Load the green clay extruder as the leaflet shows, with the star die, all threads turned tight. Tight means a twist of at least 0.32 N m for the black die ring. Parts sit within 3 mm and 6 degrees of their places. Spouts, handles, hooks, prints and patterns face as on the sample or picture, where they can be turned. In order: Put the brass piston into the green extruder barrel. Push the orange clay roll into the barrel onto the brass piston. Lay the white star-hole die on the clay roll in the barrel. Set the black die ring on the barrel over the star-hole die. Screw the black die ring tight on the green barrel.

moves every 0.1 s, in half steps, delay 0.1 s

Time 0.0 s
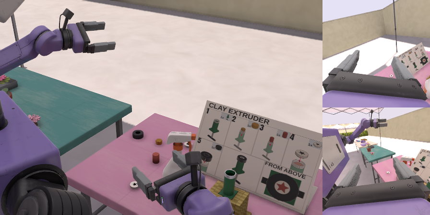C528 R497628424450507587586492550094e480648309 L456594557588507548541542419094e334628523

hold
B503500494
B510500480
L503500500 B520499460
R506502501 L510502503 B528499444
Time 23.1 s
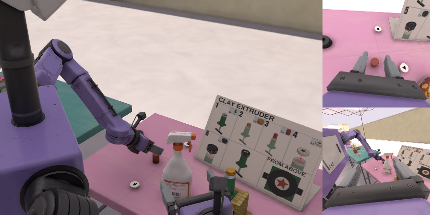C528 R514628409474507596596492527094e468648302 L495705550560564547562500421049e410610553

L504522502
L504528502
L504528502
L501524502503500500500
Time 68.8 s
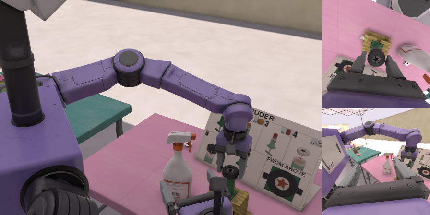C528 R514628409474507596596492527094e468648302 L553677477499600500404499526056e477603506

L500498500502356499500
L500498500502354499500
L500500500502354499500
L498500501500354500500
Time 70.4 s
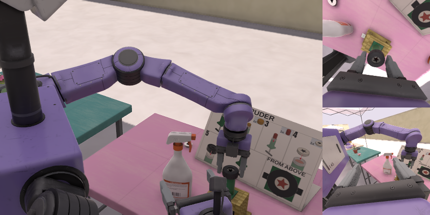C528 R514628409474507596596492527094e468648302 L553677477499600500600501491056e477601505

L499500498502364499500
L499500498500380500500
L499500498500410500500
L500500500500448500500
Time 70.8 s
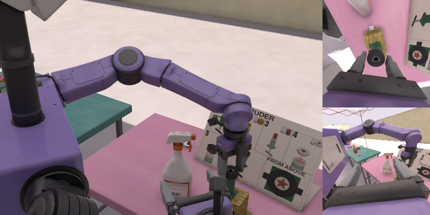C528 R514628409474507596596492527094e468648302 L553677477500600501581500558056e477601505

L498500501500478500500
hold
L498500501500500500486
L500500500
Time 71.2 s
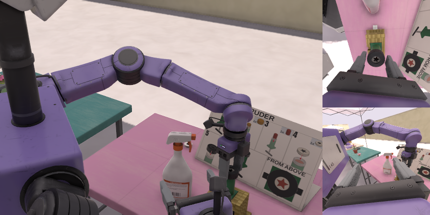C528 R514628409474507596596492527094e468648302 L552677477500600500575500566047e477601505

hold
L500500500500500500500
L500500500500516500500
L501500502500544500495
L501500502498580501500
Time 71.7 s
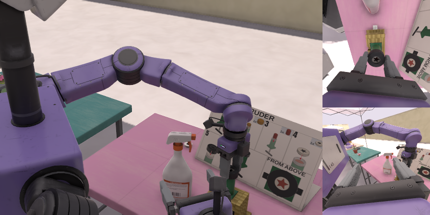C528 R514628409474507596596492527094e468648302 L552677477500600501578500563047e477601505

L501500502498612501500
L500500500498632501500
L500500500500642500500
L500500500500644500500
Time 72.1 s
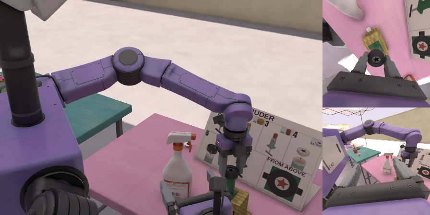C528 R514628409474507596596492527094e468648302 L553677477500600500600500506046e477602506

L500500500500644500500
L500500500500644500500
L498500501498644501500
L498500501498646501500
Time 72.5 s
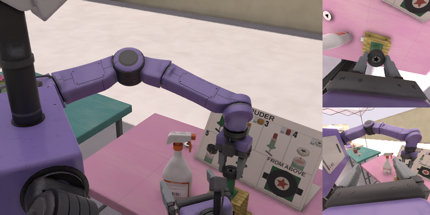C528 R514628409474507596596492527094e468648302 L553677477500600500564500423046e477602506

L498500501500646500500
L498500501501646502500
L498500501501644502500
L498500501501644502500
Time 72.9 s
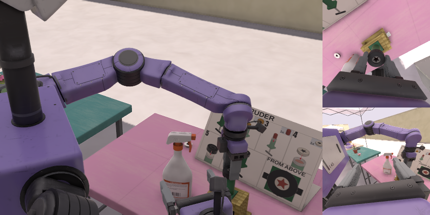C528 R514628409474507596596492527094e468648302 L553677477500600500487500401046e477603506

L498500501501644502500
L500500503500644500500
L500500503500644500500e502496496
L500500503500646500500
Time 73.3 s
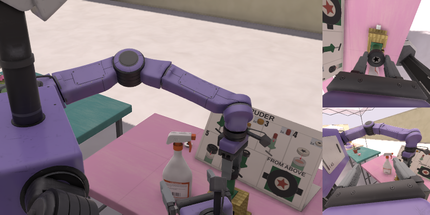C528 R514628409474507596596492527094e468648302 L553677477500600500418499442046e477603507

L500500503500646500500
L501500502501646502500
L501500502500644500500
L501500502502636499500
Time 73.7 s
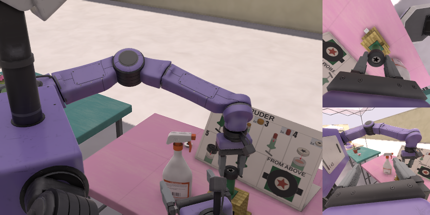C528 R514628409474507596596492527094e468648302 L553678477499600500402499521046e477603506

L501500502502620499500
L501500502502592499500
L501500502500556500500
L499500498
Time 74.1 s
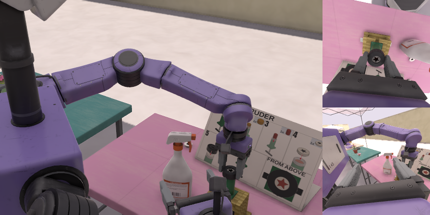C528 R514628409474507596596492527094e468648302 L553678477500600501426500568047e477603506

hold
hold
hold
L497500500500504500514
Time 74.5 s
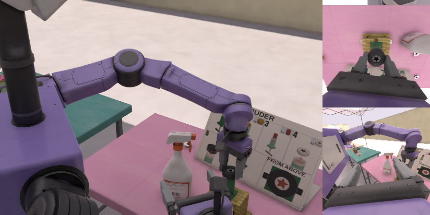C528 R514628409474507596596492527094e468648302 L553678477500600500431500572047e477603506

hold
hold
L500500500
L500494500500498500524
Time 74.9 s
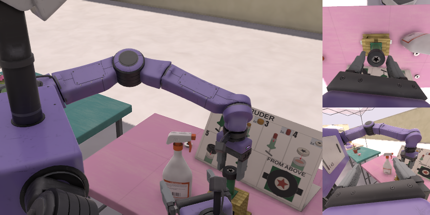C528 R514628409474507596596492527094e468648302 L553678477500600500432500573061e477603507

L500486500500492500500
L500466500500484500500
L500446500500474500500
L501428502500466500500
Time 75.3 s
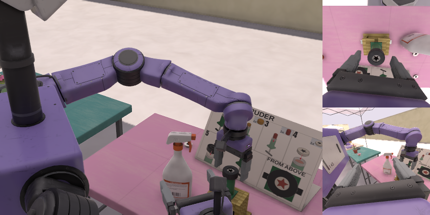C528 R514628409474507596596492527094e468648302 L553675477500600500428500569085e476601506

L501420502500462500500
L500426500500466500500
L502442499500472500500
L500462500500482500500
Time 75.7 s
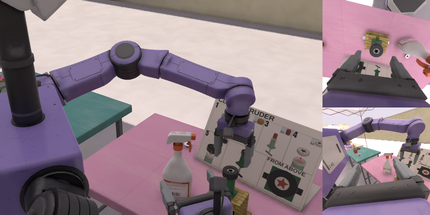C528 R514628409474507596596492527094e468648302 L553661477500600500415500552085e475595506

L500482500
hold
hold
hold
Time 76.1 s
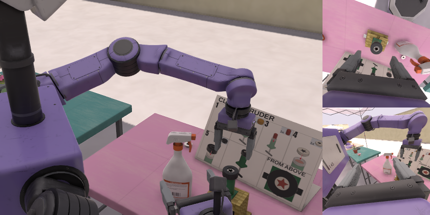C528 R514628409474507596596492527094e468648302 L553659477500600500412500548085e474594505

hold
hold
hold
hold
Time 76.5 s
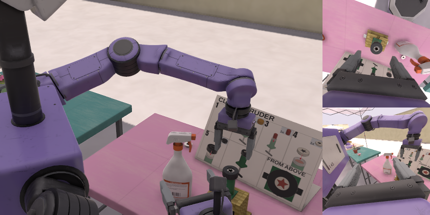C528 R514628409474507596596492527094e468648302 L553659477500600500413500548085e474594505

hold
hold
hold
hold
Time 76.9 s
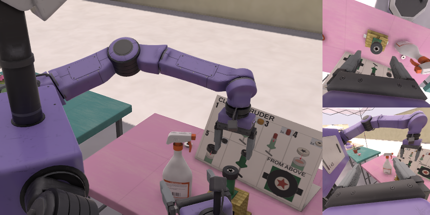C528 R514628409474507596596492527094e468648302 L553659477500600500413500548085e474594505

done
